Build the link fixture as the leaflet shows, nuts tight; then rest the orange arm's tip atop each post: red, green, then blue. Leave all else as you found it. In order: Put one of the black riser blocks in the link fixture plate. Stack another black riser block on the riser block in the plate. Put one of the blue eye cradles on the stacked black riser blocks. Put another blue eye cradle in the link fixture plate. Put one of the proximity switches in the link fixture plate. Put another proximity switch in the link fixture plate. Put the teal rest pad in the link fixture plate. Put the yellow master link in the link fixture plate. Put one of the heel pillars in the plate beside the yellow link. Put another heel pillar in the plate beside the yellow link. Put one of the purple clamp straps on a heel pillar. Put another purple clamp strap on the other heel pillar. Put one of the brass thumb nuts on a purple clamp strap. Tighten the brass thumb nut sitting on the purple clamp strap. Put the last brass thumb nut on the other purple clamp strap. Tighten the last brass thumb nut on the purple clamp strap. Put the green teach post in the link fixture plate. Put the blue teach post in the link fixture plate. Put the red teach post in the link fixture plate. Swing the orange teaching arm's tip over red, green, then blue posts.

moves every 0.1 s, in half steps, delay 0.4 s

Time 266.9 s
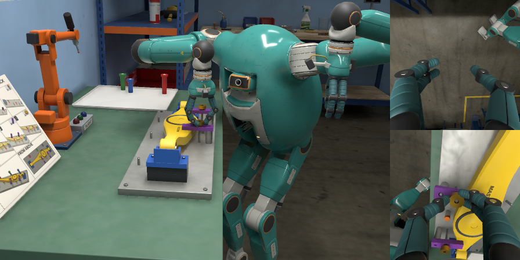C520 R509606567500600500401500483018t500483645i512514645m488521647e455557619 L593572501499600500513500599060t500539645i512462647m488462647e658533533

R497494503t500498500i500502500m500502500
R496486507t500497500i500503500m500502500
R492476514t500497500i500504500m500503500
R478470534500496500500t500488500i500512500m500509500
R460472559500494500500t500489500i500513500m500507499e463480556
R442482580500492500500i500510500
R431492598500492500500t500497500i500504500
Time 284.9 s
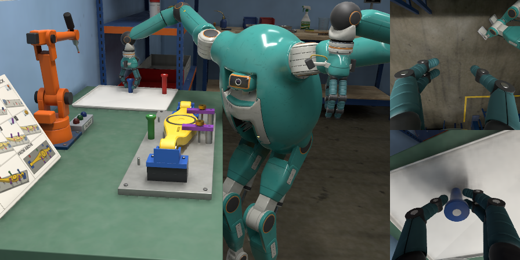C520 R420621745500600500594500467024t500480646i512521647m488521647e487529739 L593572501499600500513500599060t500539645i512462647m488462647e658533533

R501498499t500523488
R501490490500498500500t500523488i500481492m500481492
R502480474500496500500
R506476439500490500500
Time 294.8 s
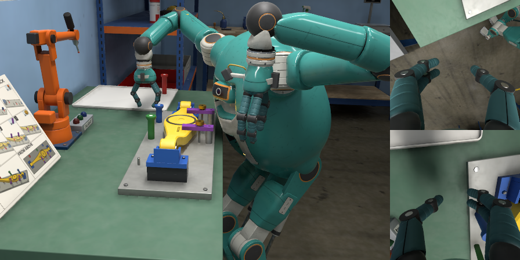C520 R454614643504600498599496486045t500468646i512531646m488531646e485533706 L535572455499600501546500589060t500539645i512462647m488462647e607533463

R499498516500504500500
R495494537500508500500
R491488569500514500500
R489482598501520501500
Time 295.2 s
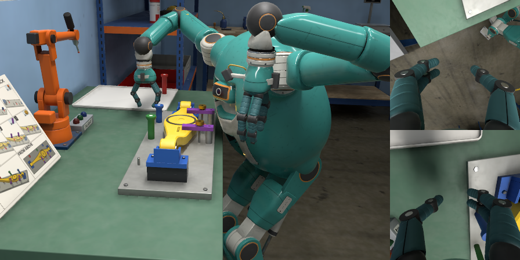C520 R454614642504600498599496486045t500468646i512531646m488531646e485533706 L535572455499600501546500589060t500539645i512462647m488462647e608533463

R487478618501524501500
R484476626501526501500e582476513
R483476630501526501500e571484507
R484476632501526501500e555486503
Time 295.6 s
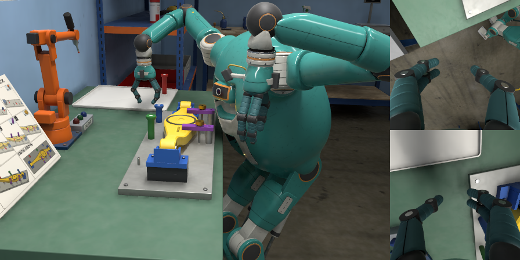C520 R452612654504600498597496478045t500468646i512531646m488531646e493530709 L535572455499600501546500589060t500539645i512462647m488462647e608533463

R487478629501526501500e542490502
R493476629503526503500
R503476630504528501500
R517476627503528500500
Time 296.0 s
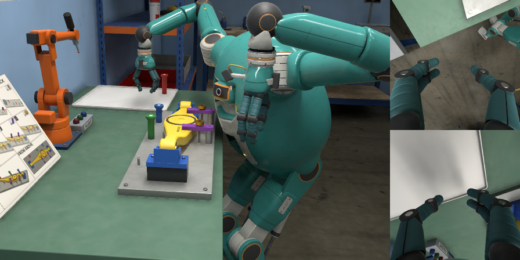C520 R449607682503600498591497459045t500468646i512531646m488531646e511524711 L535572455499600501546500589060t500539645i512462647m488462647e607533463

R534478624501526501500
R546478619503526503500
R554478608504526501500
R556482589503522500500
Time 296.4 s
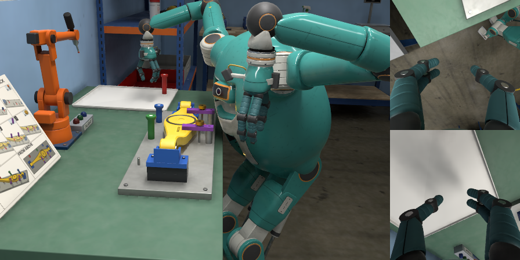C520 R448601711501600498581498441045t500468646i512531646m488531646e519522711 L535572455499600501546500589060t500539645i512462647m488462647e608533463

R547488564503516500500
R529494536500510500500
R513498515
hold
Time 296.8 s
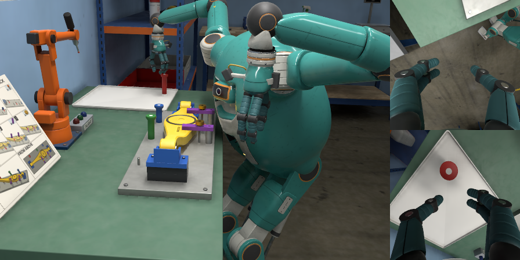C520 R459597736500600499568500426045t500468646i512531646m488531646e527521711 L535572455499600501546500589060t500539645i512462647m488462647e608533463

R500500500
hold
hold
R497512500501490499500
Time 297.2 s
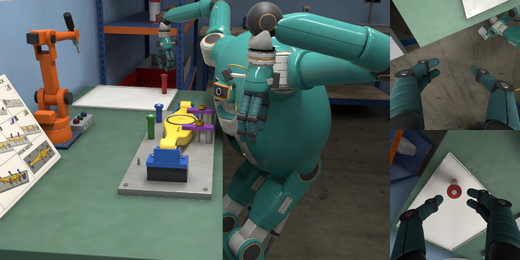C520 R465595743500600499563499422045t500468646i512531646m488531646e530521710 L535572455499600501546500589060t500539645i512462647m488462647e608533463

R496526501500480500500
R496542504500482500500
R497554503501488501500
R500560500500494500500
R500560500500498500500
R500550500
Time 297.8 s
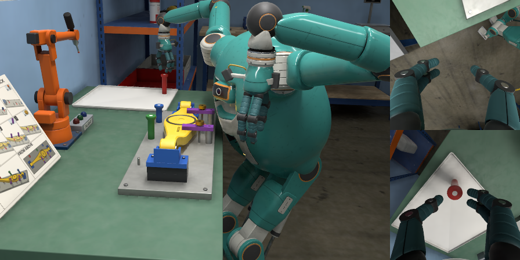C520 R464598743500600500568500427045t500468646i512531646m488531646e529522711 L535572455499600501546500589060t500539645i512462647m488462647e608533463

R501536501
R500520500
R500510500
hold
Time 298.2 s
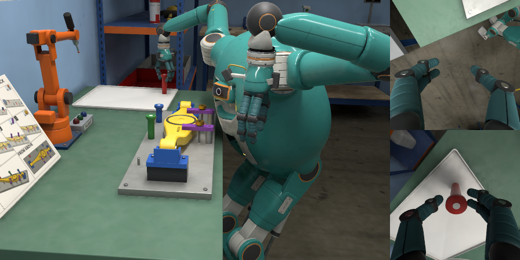C520 R464611744500600500573500431045t500468646i512531646m488531646e526525713 L535572455499600501546500589060t500539645i512462647m488462647e608533463

hold
hold
Rt500509500i500492500m500492500
R500500500t500513500i500488500m500488500
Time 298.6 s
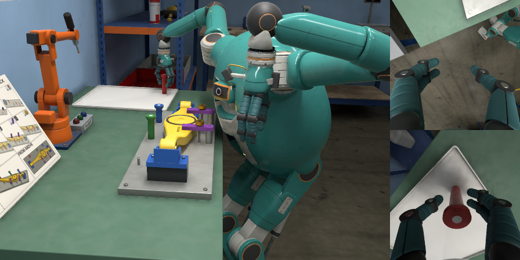C520 R464616744500600500573500431045t500468646i512531646m488531646e525527713 L535572455499600501546500589060t500539645i512462647m488462647e608533463

Rt500513500i500488500m500488500
Rt500513500i500488500m500488500
Rt500506500i500490500m500490500
Rt500501500i500495500m500499500
R500502500t500507497i500497498m500496498
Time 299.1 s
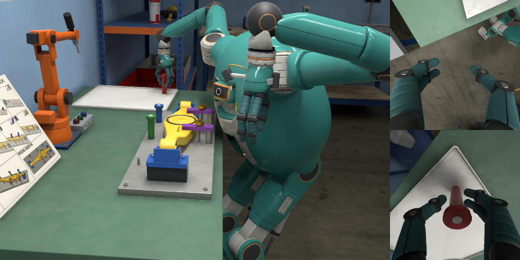C520 R464616744500600500573500431028t500478646i512523646m488523647e525527713 L535572455499600501546500589060t500539645i512462647m488462647e608533463

Rt500518492i500491496m500489495
Rt500526487i500484493m500482493
Rt500527485i500481491m500480491
Rt500526486m500479491
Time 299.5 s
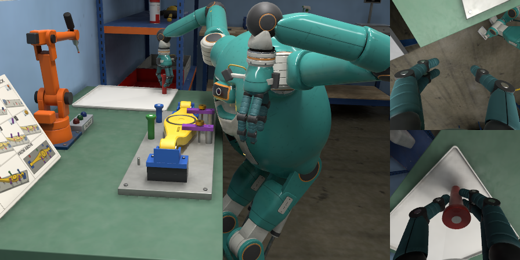C520 R464616744500600500573500431017t500482647i512515647m488517647e525527713 L535572455499600501546500589060t500539645i512462647m488462647e608533463

Rt500525487
Ri500481492
R497496497
R493488490
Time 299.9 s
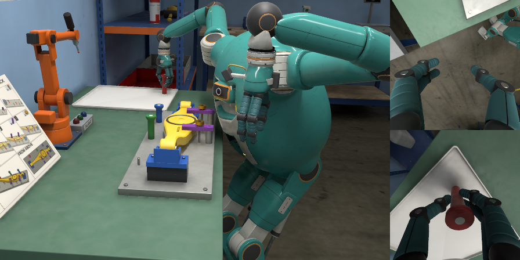C520 R464617744500600500573500431013t500486645i512515646m488517647e525527713 L535572455499600501546500589060t500539645i512462647m488462647e607533463

R481478471500504500500e501496499
R465472444500506500500
R452472418500508500500
R444476396500508500500
R450480385500510500500
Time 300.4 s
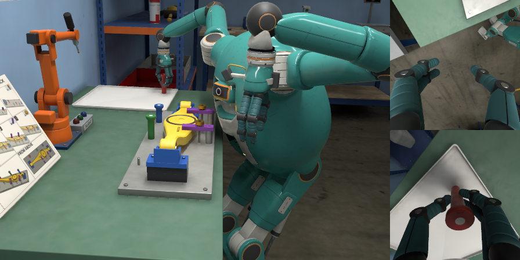C520 R463615743500600500573500431013t500486645i512515646m488517647e525526713 L535572455499600501546500589060t500539645i512462647m488462647e607533463

R462482378500510500500
R476480375499510499500
R490480371499510499500e482502499
R502482371500512500500e483504500
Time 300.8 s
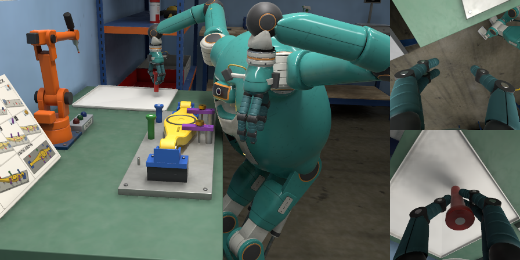C520 R453610726500600500569500427013t500486645i512515646m488517647e522524712 L535572455499600501546500589060t500539645i512462647m488462647e607533463

R506480370499512501500e473504499
R507480371497510500500e462506499
R509480373499510499500e448512497
R510482371499512499500e431520494
